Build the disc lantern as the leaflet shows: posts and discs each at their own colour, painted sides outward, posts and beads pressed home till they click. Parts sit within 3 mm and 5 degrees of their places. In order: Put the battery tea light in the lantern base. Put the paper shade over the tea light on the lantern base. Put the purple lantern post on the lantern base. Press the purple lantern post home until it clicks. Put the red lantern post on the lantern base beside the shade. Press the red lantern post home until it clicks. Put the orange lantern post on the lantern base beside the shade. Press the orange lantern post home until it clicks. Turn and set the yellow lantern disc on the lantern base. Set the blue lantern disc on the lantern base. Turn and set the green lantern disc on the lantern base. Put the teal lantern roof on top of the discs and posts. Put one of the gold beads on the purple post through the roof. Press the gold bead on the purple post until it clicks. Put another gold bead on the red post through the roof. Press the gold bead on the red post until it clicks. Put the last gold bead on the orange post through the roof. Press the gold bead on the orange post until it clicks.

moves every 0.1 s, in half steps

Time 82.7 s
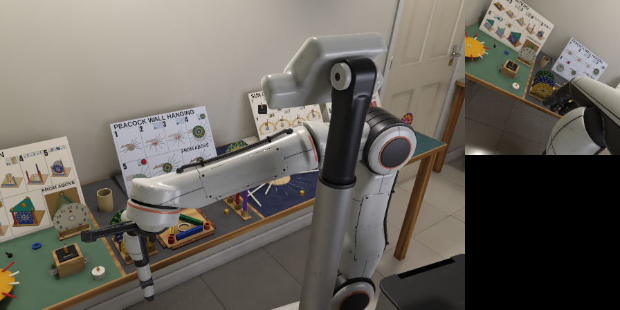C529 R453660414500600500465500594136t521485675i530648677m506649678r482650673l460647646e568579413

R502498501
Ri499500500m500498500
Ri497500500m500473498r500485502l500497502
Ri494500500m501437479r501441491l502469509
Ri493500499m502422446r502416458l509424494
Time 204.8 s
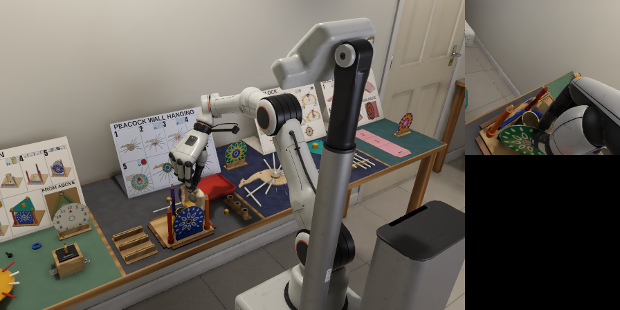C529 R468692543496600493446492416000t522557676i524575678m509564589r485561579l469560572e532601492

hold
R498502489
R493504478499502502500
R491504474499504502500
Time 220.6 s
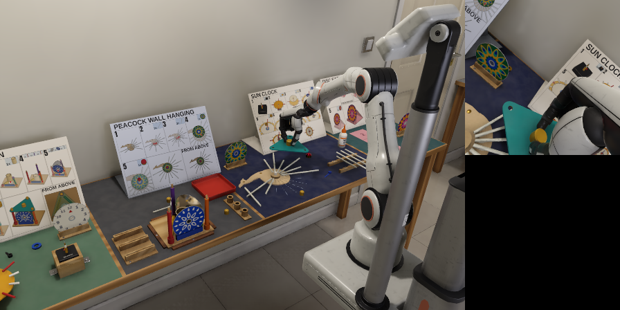C529 R565697646500600502436499577010t521544676i522586678m509564589r486560579l469559572e607592531

R429474420496488502500
R428474417497488501500
R428474417497486501500
R427474419497486501500
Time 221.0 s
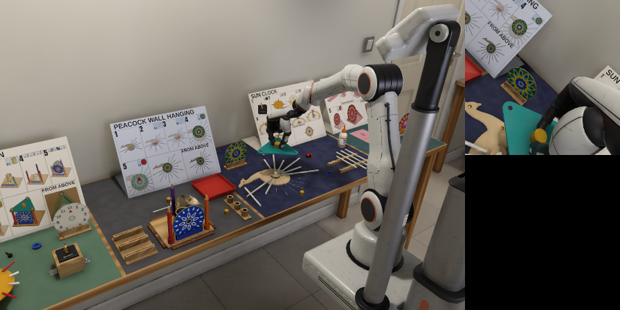C529 R549692629500600501429499570010t521544676i522586678m509564589r486560579l469559572e605586519

R429474420497486501500
R430474418497486501500
R428474417497486501500
R428474417497486501500
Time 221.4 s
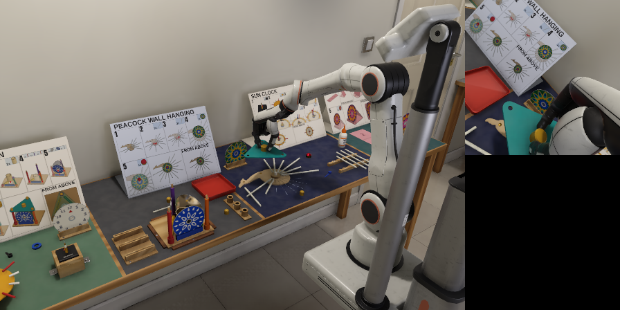C529 R534687611501600501422500563010t521544676i522586678m509564589r486560579l469559572e603583509

R430474421497488501500
R429472420499488502500
R430472418499486502500
R430472418496486502500
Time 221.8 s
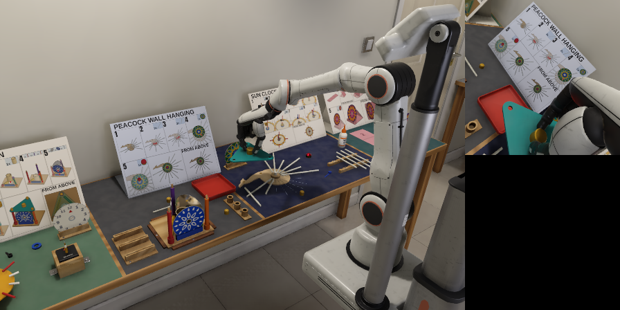C529 R518681594500600501416500555010t521544676i522586678m509564589r486560579l469559572e604581501

R430474421496488502500
R430474421499488502500
R430472421499486502500
R429472420497486501500
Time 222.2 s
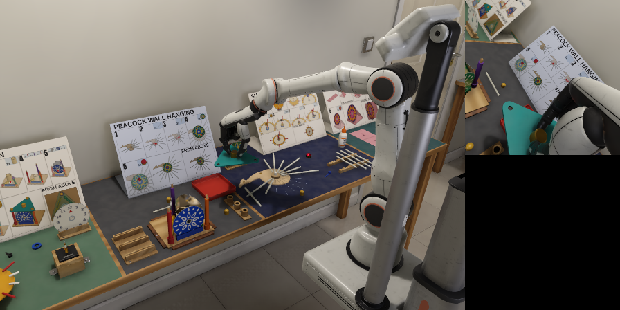C529 R502676576500600500412500547010t521544676i522586678m509564589r486560579l469559572e604580496

R430474421497486501500
R430474421499488502500
R431472420499488502500
R433472421499486502500
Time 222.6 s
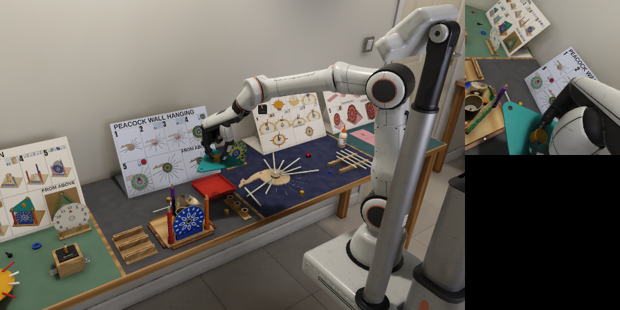C529 R487670559501600500408501538010t521544676i522586678m509564589r486560579l469559572e602580494

R430472421498486503500
R430474421498488503500
R432476422499488502500
R430478421499486502500
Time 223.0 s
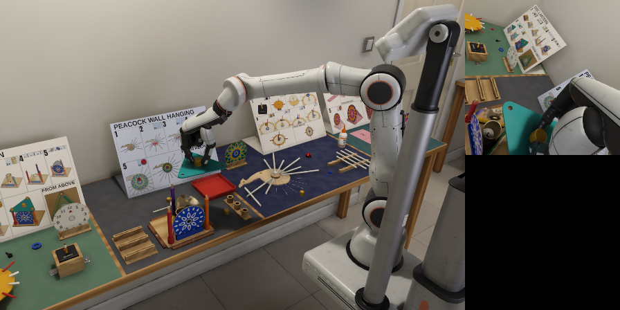C529 R471665542501600501404501529010t521544676i522586678m509564589r486560579l469559572e597581493

R432492422499484502500
R437514426498484503500
R459550450496484502500
R483578479499486502500
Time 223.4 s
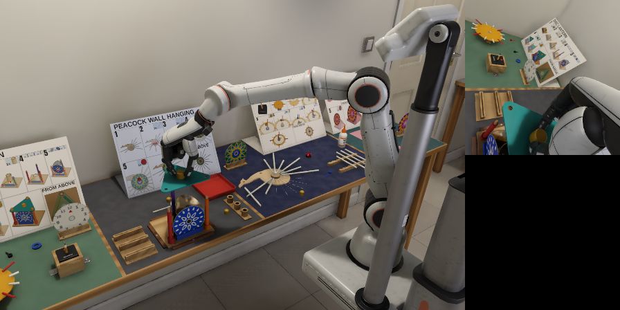C529 R460672529501600500401501517010t521544676i522586678m509564589r486560579l469559572e589583494

R498580496499490502500
R502558501498496503500
R505530503
hold
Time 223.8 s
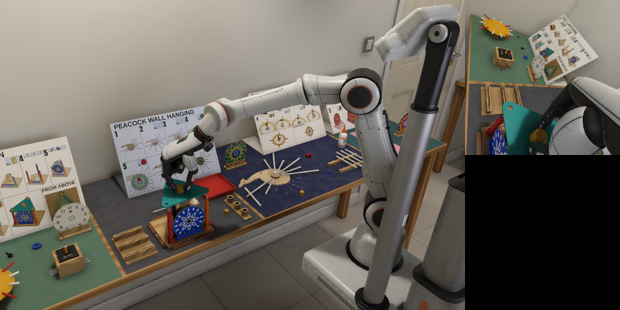C529 R459683528501600500401501514010t521544676i522586678m509564589r486560579l469559572e585584495

hold
Rt503517495r499501500
hold
hold
